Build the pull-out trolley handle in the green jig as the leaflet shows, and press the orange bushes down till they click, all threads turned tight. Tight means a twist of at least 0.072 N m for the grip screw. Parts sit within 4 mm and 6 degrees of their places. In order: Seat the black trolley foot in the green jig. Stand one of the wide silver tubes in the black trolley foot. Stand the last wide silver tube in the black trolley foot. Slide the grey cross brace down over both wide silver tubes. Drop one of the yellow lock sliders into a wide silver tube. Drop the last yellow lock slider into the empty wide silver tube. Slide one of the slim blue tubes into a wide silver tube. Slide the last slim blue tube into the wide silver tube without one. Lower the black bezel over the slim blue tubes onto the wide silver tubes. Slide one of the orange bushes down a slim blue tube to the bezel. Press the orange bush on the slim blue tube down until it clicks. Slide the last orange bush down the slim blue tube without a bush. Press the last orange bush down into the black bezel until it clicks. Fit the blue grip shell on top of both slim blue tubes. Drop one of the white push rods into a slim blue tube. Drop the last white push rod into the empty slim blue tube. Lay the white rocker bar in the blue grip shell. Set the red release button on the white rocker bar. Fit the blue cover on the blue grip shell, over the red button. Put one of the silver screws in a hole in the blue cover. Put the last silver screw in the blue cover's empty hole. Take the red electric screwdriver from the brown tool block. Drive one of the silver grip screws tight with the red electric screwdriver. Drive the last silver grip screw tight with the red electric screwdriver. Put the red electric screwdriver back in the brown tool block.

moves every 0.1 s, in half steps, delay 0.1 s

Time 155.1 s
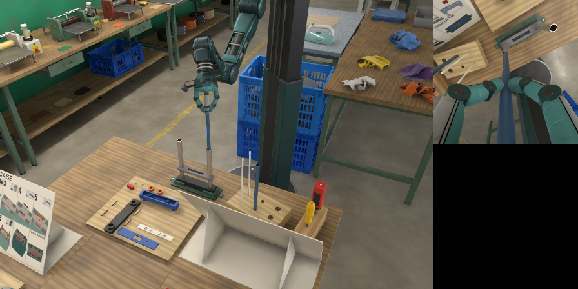C536 R484676559500600500494500600010t500487652i511506653m487507652e505664618

Ri490493494m508494495
Ri490493495m508494496
R500500502i490493495m508494496
Ri490493494m508494495
Ri491493494m508493495
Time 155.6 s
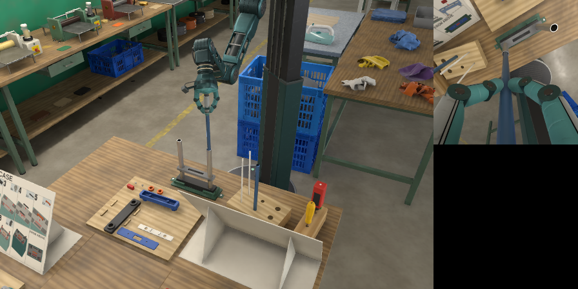C536 R484677559500600500494500600010t500487652i511506653m487507652e506665618

R500510500i491493494m508493495
R500530500i491493494m508493495
R500554500i491493494m508493495
R502576500i491493494m508493495
R502588502i491493494m508493495
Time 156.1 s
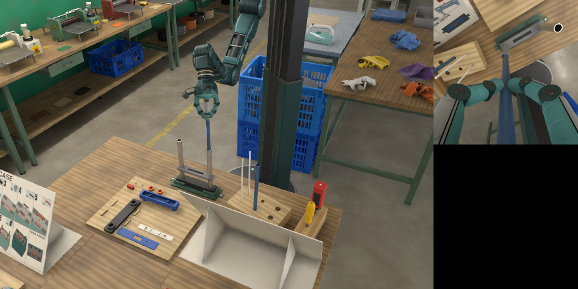C536 R484685559500600500494500600010t500487652i511506653m487507652e507668621

R502592502500500502500i491493494m508493495
R500592500t500508496i490493494m508493495
R502592500t500509496i489492493m510492494
R500584502t500510495i487491492m511491493
R500570502t500511495i487491492m512491493
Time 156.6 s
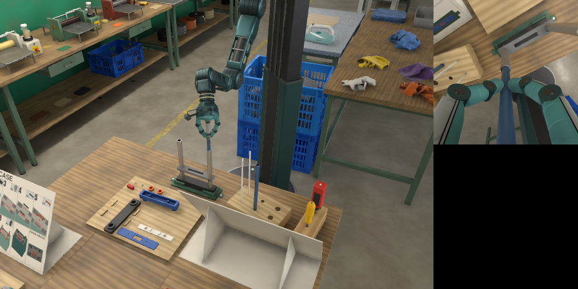C536 R485709559500600501494499600010t500488652i511506653m487507652e512676629

R500550500i487491492m512491493
R502534500t500509496i489492493m509492494
R502522500t500507497i491493495m507493496
R500518500i491493495m507493496
R500512500i491493494m507493495
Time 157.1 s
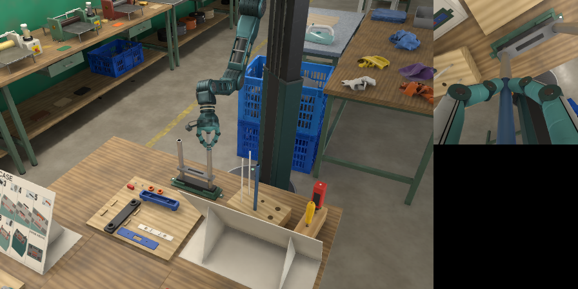C536 R485719559499600500494500600010t500487653i511506653m487507652e514679632

Rt500508496i491493494m508493495
R500502500498500500500i491493494m508493495
Ri491493494m507493495
Ri491493494m508493495
Rt500504499i495496498m504496498
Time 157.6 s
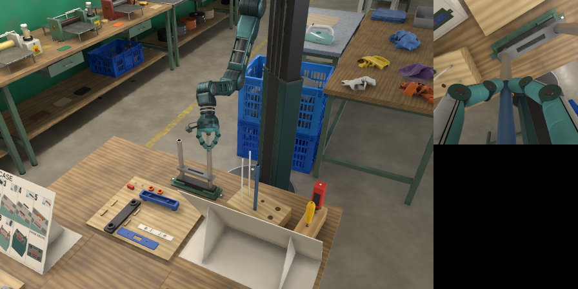C536 R485721559499600499494501600010t500488652i511506652m487507652e514680633

Rt500499500i500500501m500500501
Ri501500500m499500500
Rt500499499i501501499m499501499
Rt500498499i502501499m498501499
Rt500497500m498501500
Rt500492500i507504500m494503500
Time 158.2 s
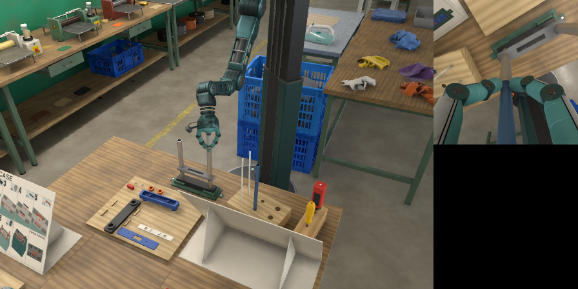C536 R485721559499600499494501600014t500485652i513507653m485508652e514680633

Rm496503500
Rt500496500
Ri502501500m499500501
hold
hold
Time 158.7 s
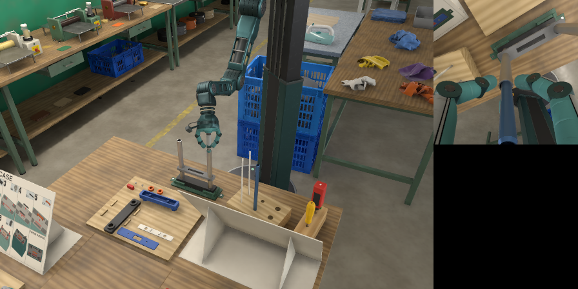C536 R485721559499600499494501600028t500478652i519511653m481511652e514680633

hold
hold
R500480502t500501500i499499500m501500500
R500456502
R500426500
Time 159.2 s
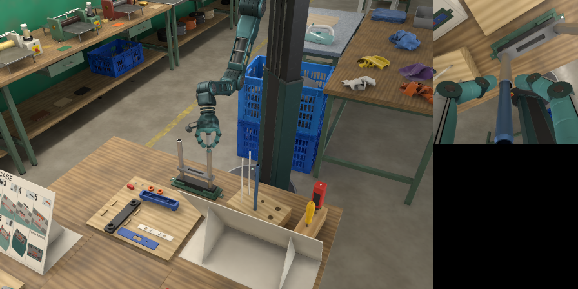C536 R485720559499600499494500600028t500478652i519511653m481511653e514680633

R500408498
R502396496
R507398489
R522406467502498500500
R542420445502494500500
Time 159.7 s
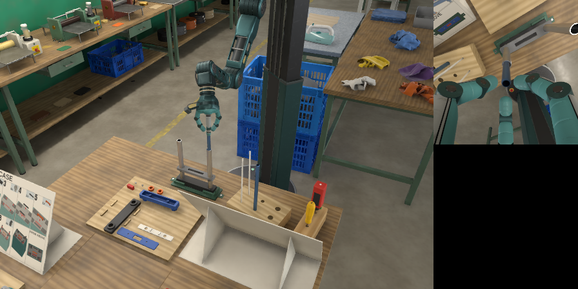C536 R485697558499600499494501600026t500479652i518511653m481511653e511674626

R556434429502490500500
R565446422500490500500
R571454421500490500500
R576460425500490500500
R580464428500490498500
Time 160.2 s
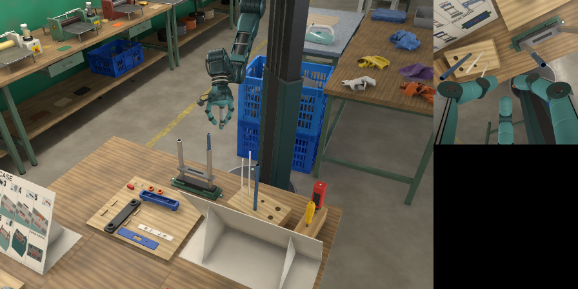C536 R500680540499600500487500599026t500479652i518511653m481511653e515659610

R582466430498490498500
R587468433498490500500
R587470437498490500500
R577474449500492500500
R560480463498494500500
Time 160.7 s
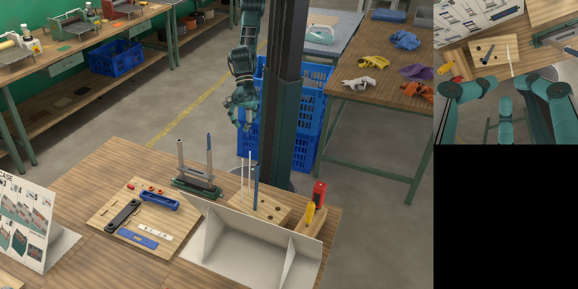C536 R521671522500600500478499597026t500479652i518511653m481511653e526643598

R541486475498494498500
R526492485
R515494490
R509496495
R506498497500498500500
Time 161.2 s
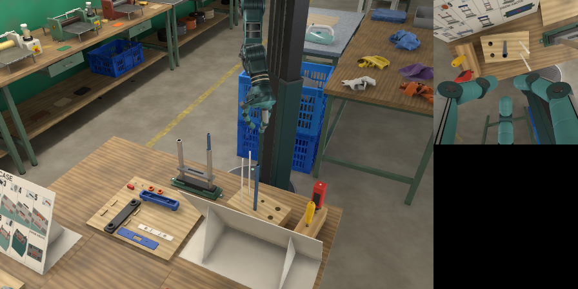C536 R532668516500600500474500596026t500479652i518511653m481511653e531635594

hold
R500500500
hold
hold
hold
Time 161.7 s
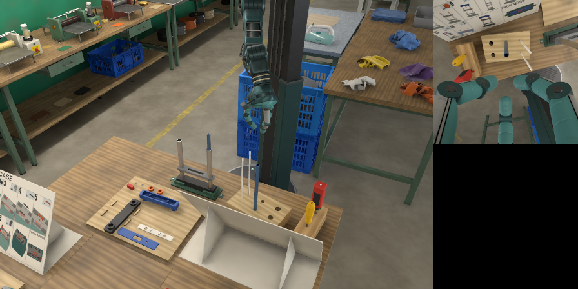C536 R532668516500600500473500596026t500479652i518511653m481511653e531634594

hold
R498500500
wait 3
R500502500
R500510500e500514500
R500526502e500530500
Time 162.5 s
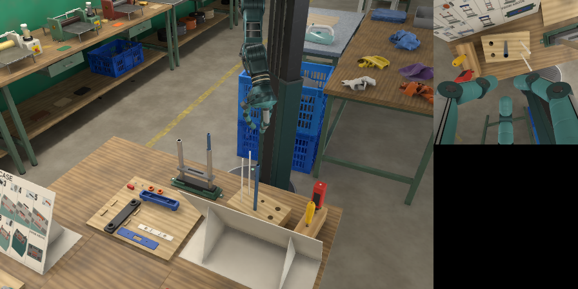C536 R532668515500600500473500596026t500479652i518511653m481511653e531634594

R500540502e500542500
R500548500e500546502
R500558500e500552502
R500556500e500552502
R500548500e500550500
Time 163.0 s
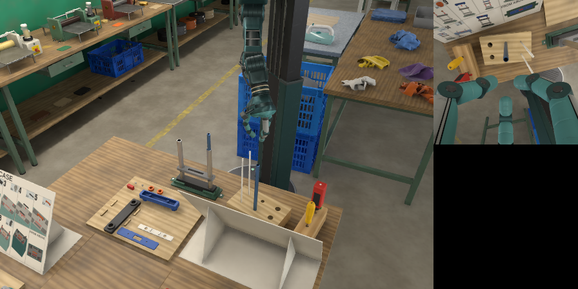C536 R532679516500600500473500596026t500479652i518511653m481511653e531645594

R500546500e500548500
R500544500e500548500
R500548500e500548500
R500546500e500548500
R500548500e500550502
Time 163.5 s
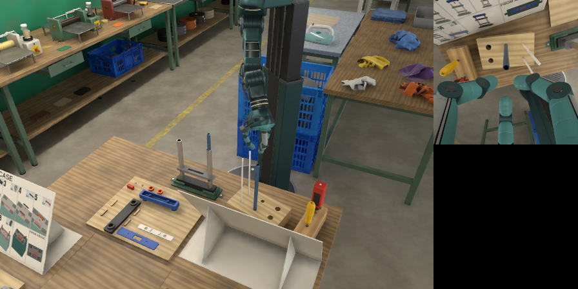C536 R532692516500600500473500596026t500479652i518511653m481511653e531657594

R500548502e500550502
R500546502e500548502
R500540500e500542500
R500528500e500536498
R500514500
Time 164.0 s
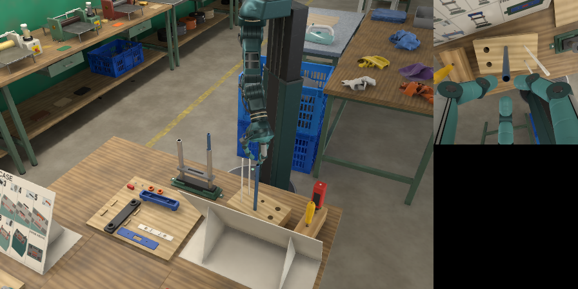C536 R532704516500600500473500596026t500479652i518511653m481511653e531669594

hold
hold
hold
hold
R500504500
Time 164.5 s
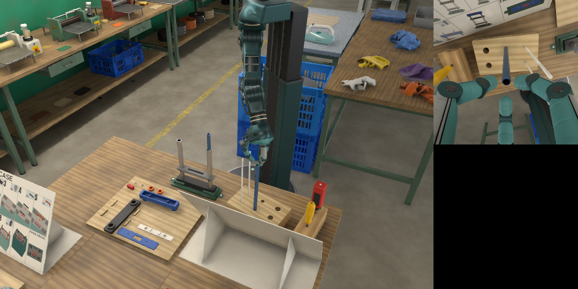C536 R532705516500600500473500596026t500479652i518511653m481511653e531672594

R500520502
R501538506
R501560506
R500574502
R500582500
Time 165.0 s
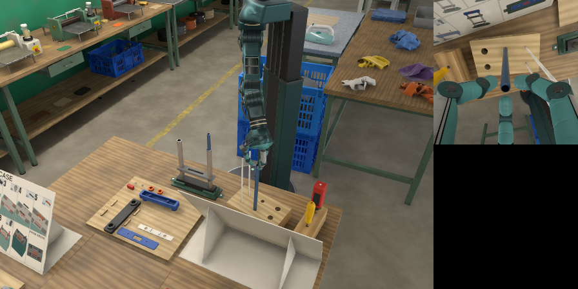C536 R532712516500600500473500596026t500479652i518511653m481511653e531676595

R500582500
R500572500498502500500
R500560502
R500544500
R500530500
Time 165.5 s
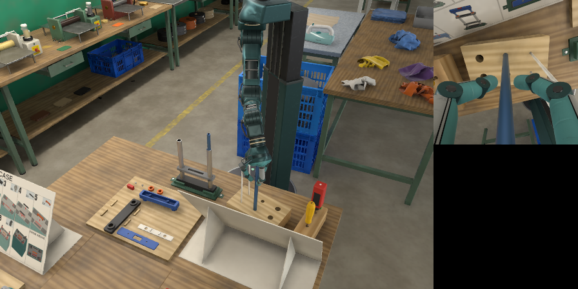C536 R532732516500600500474500596026t500479652i518511653m481511653e532684599

R500518500
R500514500
hold
hold
hold
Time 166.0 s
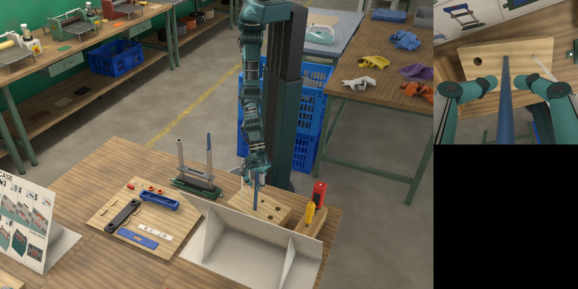C536 R532736516500600500474500596026t500479652i518511653m481511653e532685599

hold
Rt500505500i495497500m505497500
hold
Rt500505500i495497500m505497500
Rt500505500i495497500m505497500
Rt500505500i495497500m505497500
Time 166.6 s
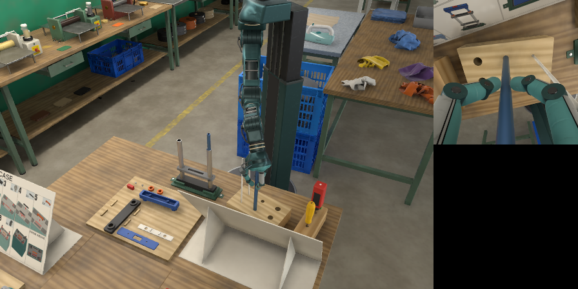C536 R532736516500600499474501596015t500484652i513508653m486508653e532685599

Rt500505500i495497499m501499499
Rt500502498i496497497m505497497
Rt500506496i491495494m511494494
Rt500510494i486492491m516491491
hold
Ri486492492
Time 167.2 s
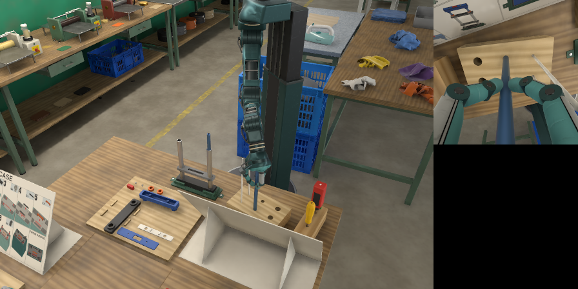C536 R532736516500600500474500596010t500487652i511506652m488507653e532685599

hold
hold
R500482500
R500458500
R500426498
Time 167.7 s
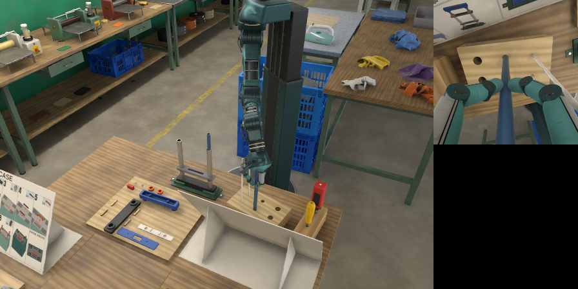C536 R532734516500600500474500596009t500487652i511506652m488507653e532685599

R500406500
R500390504
R501388510
R500388516
R501392524
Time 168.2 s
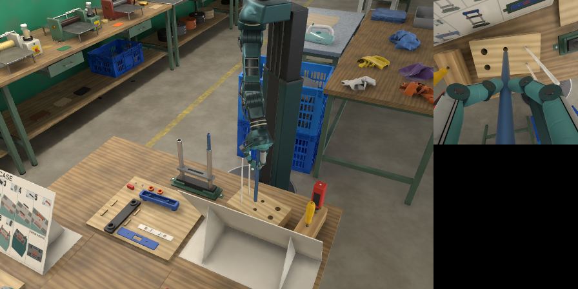C536 R533709517500600499474501596009t500487652i511506652m488507653e532678596

R499408526
R501428524
R500450518
R499470512
R501482506
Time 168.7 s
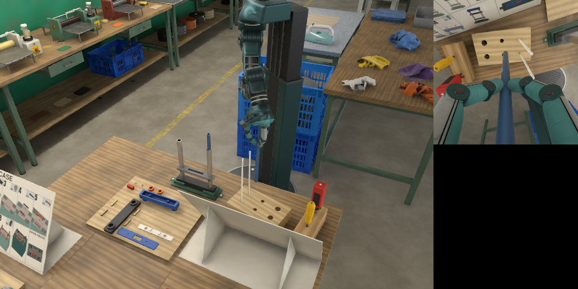C536 R533690523500600499474501596009t500487652i511506652m488507653e531671594

R500488504
R500494502
hold
hold
B498500500
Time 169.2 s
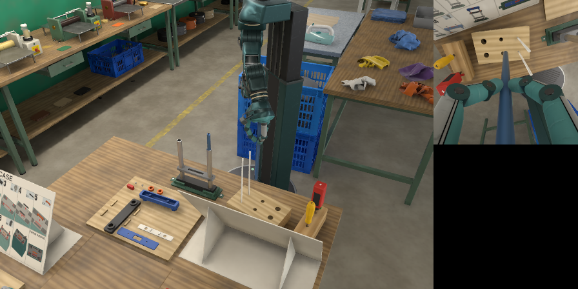C536 R533688524500600500474500596009t500487652i511506652m488507653e531670593

B490500500
B475500500
B460500500
B453500500
B456500501
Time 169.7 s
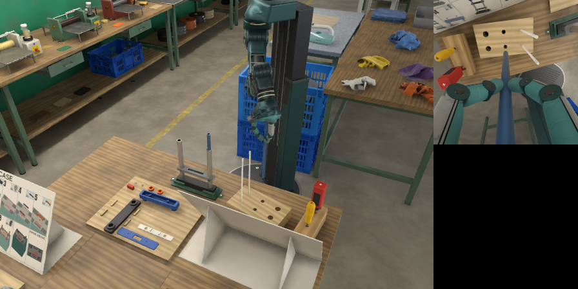C536 R542688528501600500474500596009t500487652i511506652m488507653e540670597

B467500501
B484500500
hold
hold
hold
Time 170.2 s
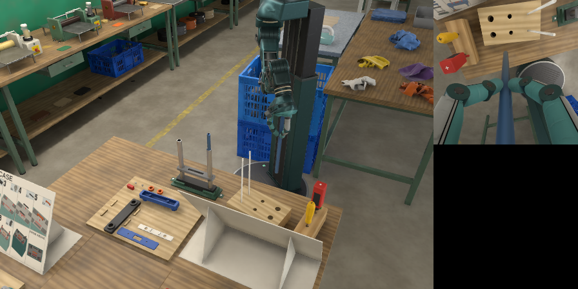C536 R554688533500600500474500596009t500487652i511506652m488507653e553670603

hold
hold
R496478502500498500500
R480458500
R458434501500496500500
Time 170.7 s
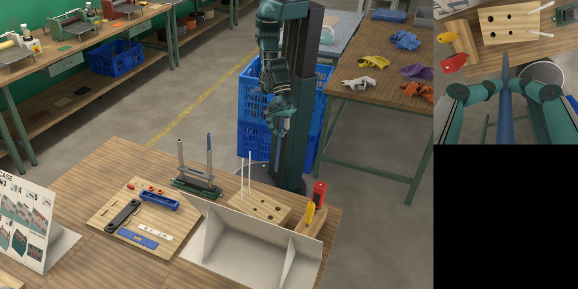C536 R553685533500600500473500596009t500487652i511506652m488507653e552669602

R442420505
R426412509500498500500
R419420511500498500500
R407428513
R401438516
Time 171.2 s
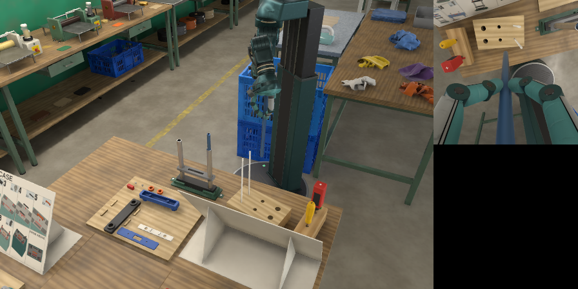C536 R536665535500600500471500596009t500487652i511506652m488507653e542652601

R398446522
R396454526
R395466532
R392476537
R392488541
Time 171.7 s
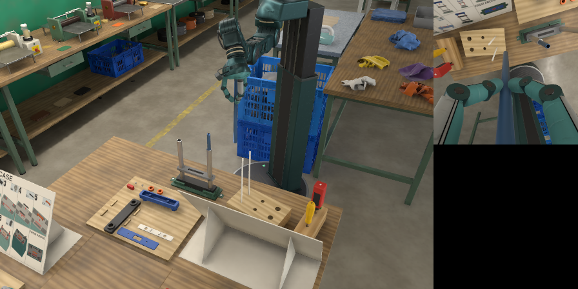C536 R509654541500600500471500596009t500487652i511506652m488507653e526637605

R392496543
R397510548500502500500
R399520552
R402532556
R406538557
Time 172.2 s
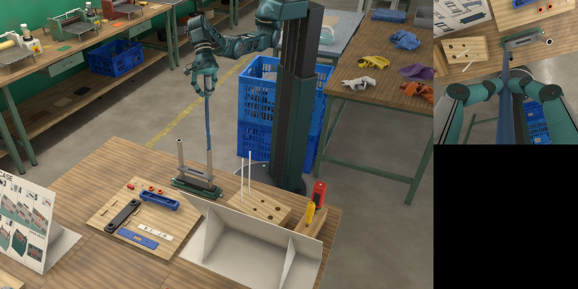C536 R482655553500600500472500596009t500487652i511506652m488507653e510634614

R412548559500502500500
R420552558
R433550550i487492492m514491491
R449544542502502500500i487492492m514490491
R467534528i487492492m514490491
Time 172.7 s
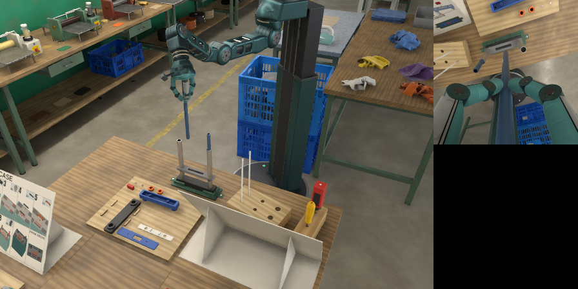C536 R461668567500600499472501596009t500487652i511506652m488507653e497644624

R480522518t500510495i487492492m514491491
R489512509i487492492m514491491
R495508507i487492492m514491491
Ri487492492m513491492
Ri487492492m513491492
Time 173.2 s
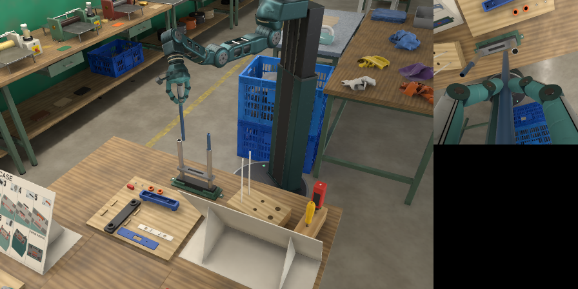C536 R457672571500600500473500596009t500487652i511506652m488507652e494648627

R500500500i487492492m513490492
Ri487492492m513490492
R498500502i487492492m513490492
R487504510i487492492m513490491
R476506519i487492492m513490491
R473510523i487492492m513490492
R476512521i487492492m513490492
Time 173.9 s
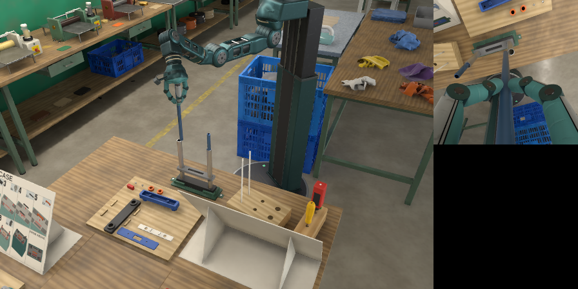C536 R454674574500600500473500596009t500487652i511506652m488507652e493648628

R485514514i487492492m513490492
R496512504i487492492m513490492
R502510500i487492492m513490492
R502508498i487491492m513490492
R500506500i487491492m513490491
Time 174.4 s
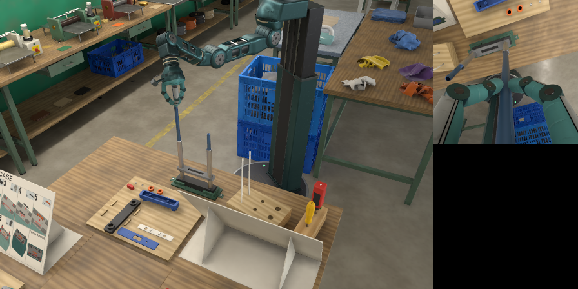C536 R452677576500600500473500596009t500487652i511506652m488507653e491650630

Ri487491492m513490491
Ri487491492m513490492
Ri487491492m513490492
R500502500i487491492m513490492
R500518500i487491492m513490492
R500540500i487491492m513490492
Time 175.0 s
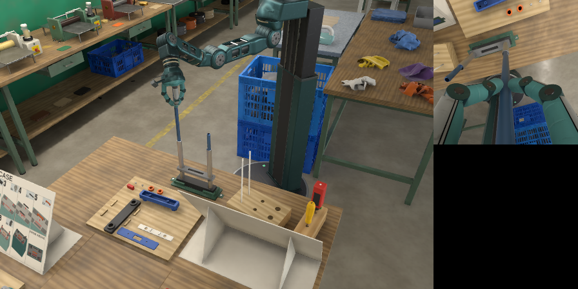C536 R451678576500600500473500596009t500487652i511506652m488507653e491651630

R500566500498500500500i487491492m513490492
R500584500i487491492m513490492
R500592500i488491492m513490492
R500592500i488491492m513490492
R500592500i488491492m513490492
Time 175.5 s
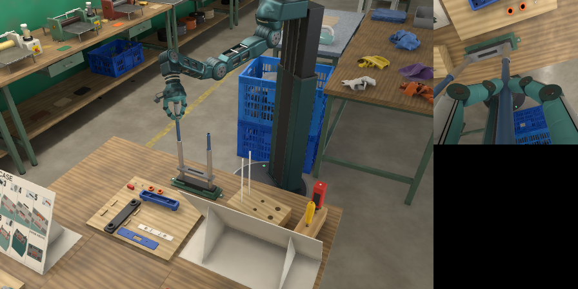C536 R451697576500600499473501596009t500487652i511506652m488507653e493665631

R502590502i487491492m513490492
R502578502i488491492m513490492
R500560500i488491492m513490492
R500542500i488491492m513490492
R500528500i488491492m513490492
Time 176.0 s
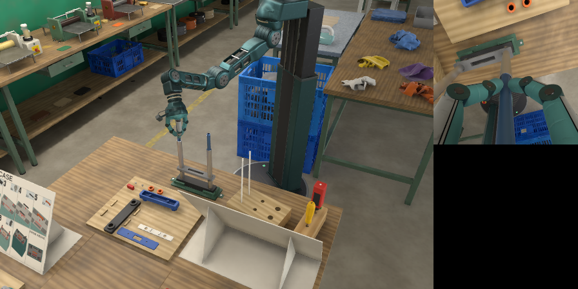C536 R452717576500600500473500596009t500487652i511506652m488507653e495677634

R500520500i488491493m513490492
R500514500500500502500i488491493m513490492
R500508500i488491492m513490492
Ri487491492m513490492
Ri487491492m513490492
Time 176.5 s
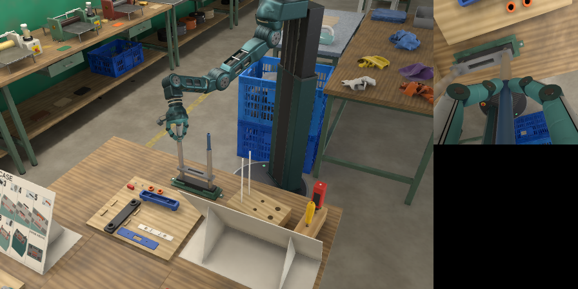C536 R452721576499600500473500596009t500487652i511506652m488507653e496679634

Ri488491492m513490492
Rt500508496i491493494m510492494
Rt500503499i497498498m503497498
Rt500499500i501500500m499500500
Rt500499500m499501500
Rt500498500i501501500m499501500
Rt500498500i502501500m498501500
Rt500494500i506503500m495503500
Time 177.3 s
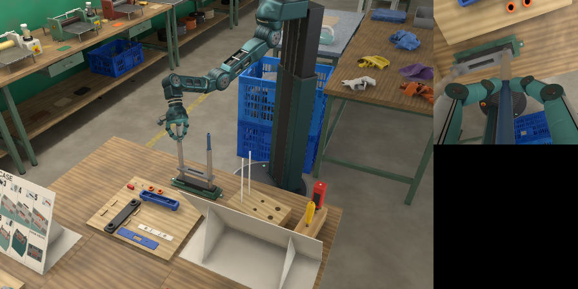C536 R451721576499600500473500596014t500485652i513507653m486508653e496679634

Rt500494500i506504500
hold
Rt500498500
Rt500499500m499501499
hold
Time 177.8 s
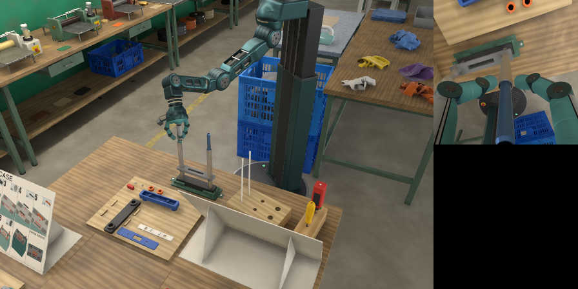C536 R452721576499600500473500596027t500478652i519511653m481511653e496679634

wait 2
R500482500t500497500i502501500m498501500
R500460500t500491500i507504499m493504500
R500434500t500487500i512507499m488507500
R502420502t500484500i515509500m485509500
R500418502t500485500i515508500m485508500
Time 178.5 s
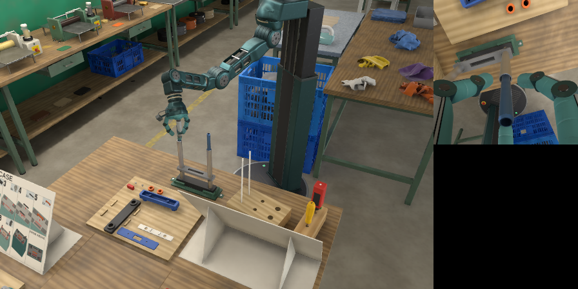C536 R451714576499600499473500596042t500470652i525514652m475515652e495677633

R500428502
R500446500t500495500i505503500
R500464500
R500478500
R500482500
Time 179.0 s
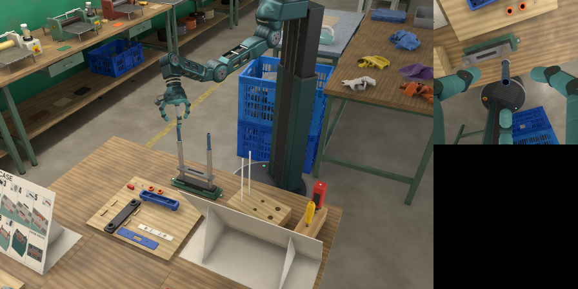C536 R452697576499600500473500596074t500455652i539523652m461523652e493668632

hold
R500496500
hold
hold
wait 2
B504500500
